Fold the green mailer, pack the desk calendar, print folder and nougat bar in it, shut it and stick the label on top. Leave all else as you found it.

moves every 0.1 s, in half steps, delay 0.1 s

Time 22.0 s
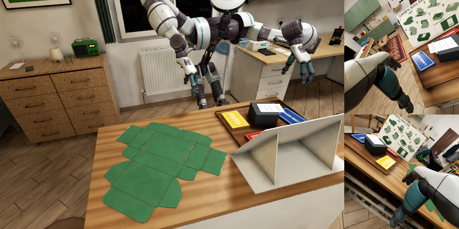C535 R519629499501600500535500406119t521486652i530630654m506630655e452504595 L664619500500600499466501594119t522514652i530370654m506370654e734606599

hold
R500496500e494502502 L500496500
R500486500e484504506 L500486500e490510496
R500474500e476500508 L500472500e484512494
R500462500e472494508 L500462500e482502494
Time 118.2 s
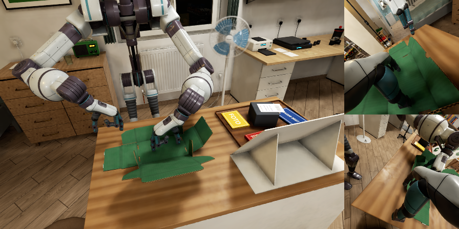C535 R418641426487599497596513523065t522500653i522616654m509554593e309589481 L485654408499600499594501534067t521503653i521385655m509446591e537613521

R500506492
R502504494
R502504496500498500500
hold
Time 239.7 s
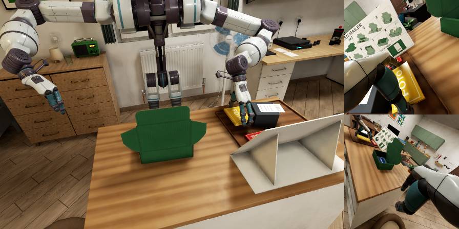C535 R368611424515598491578482440024t521527653i522589654m508555593e304525544 L578643451501600498478502598119t522520647i530366652m506364651e641572570

L466424483502516500500t500494502i500505501m500506502
L444452471502528502500t500495502i500502501
L442480471502528502500t500508499i501493498m499499501
L468494484t500506500m499499501
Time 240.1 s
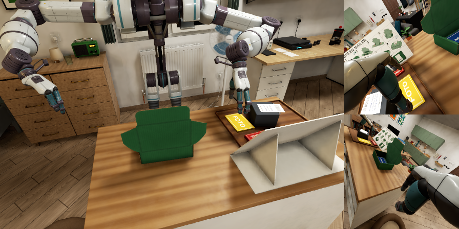C535 R368611425515598491578483440024t521527653i522589654m508555593e304525544 L571627448500600498490502599113t521510650i529381657m506372653e641570566

L492500498500504500500t500501502m500503501
Lt500493504m500504501
Lt500496502m500503500
Lt500496501
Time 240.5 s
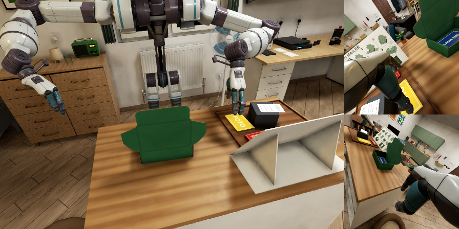C535 R368611425515598491578483440024t521527653i522589654m508555593e304525544 L567626446500600498496502600119t521514652i530374654m506373655e640573563

hold
R500500498 Lt500502500i500497500m500497500
R500500500 L506504500500498500500t500506498i500494498m500493499
L512508502500494500500t500509496i500492496m500491497
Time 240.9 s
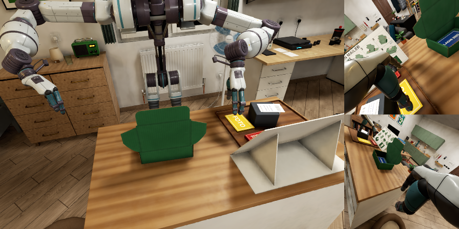C535 R368611424515598491578483440024t521527653i522589654m508555593e304525544 L567626446500600498496502600119t521512652i530371654m506372654e640573563

L520514504500490500500t500509495i500491495m500490495
L526518504502488500500t500511494i500492495m500489494
L532522503502486500500t499509494i500486492m500491494
L534526503502484500500i500488493
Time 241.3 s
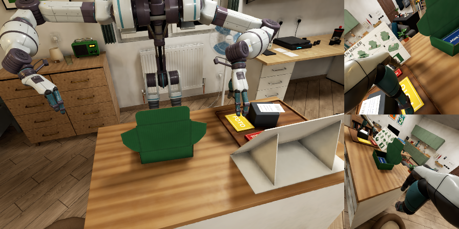C535 R368611425515598491578482440024t521527653i522589654m508555593e304525544 L571628447500600499490501600119t521523647i530366652m506361649e640572565

L532528505502484500500t498502497i500494495
L530526504500486500500t501501499
L522530502500488498500
L514536502500492498500
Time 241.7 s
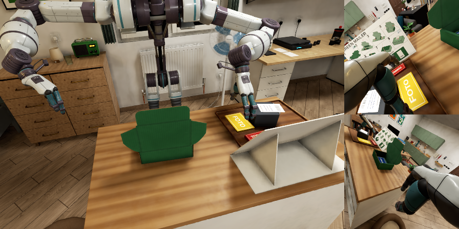C535 R368611425515598491578482440024t521527653i522589654m508555593e304525544 L578634448500600500478500598119t521528644i530357645m506356645e641572568

L506538500
L502534500
L500528502
L500520502500500500500
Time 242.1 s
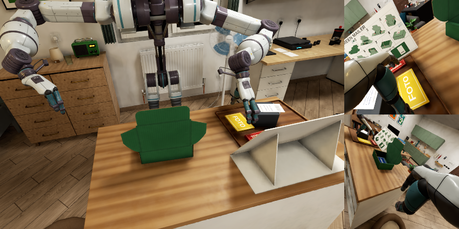C535 R368611425515598491578483440024t521527653i522589654m508555593e304525544 L579641448500600500476500597119t522528644i530357644m506356645e640574568

hold
hold
hold
L500516500
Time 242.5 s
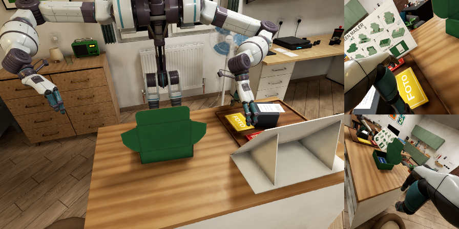C535 R368611425515598491578483440024t521527653i522589654m508555593e304525544 L579643448500600500476500597119t522528644i530357644m506356645e639575568

L500534500
L498548502
L500550500
L500542500
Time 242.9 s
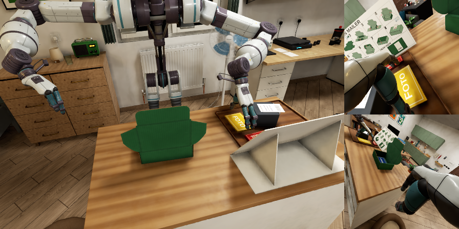C535 R368611425515598491578483440024t521527653i522589654m508555593e304525544 L579651448500600500476500597119t522528644i530357644m506356645e638579568

L500532500500500500500
L498516500
hold
hold
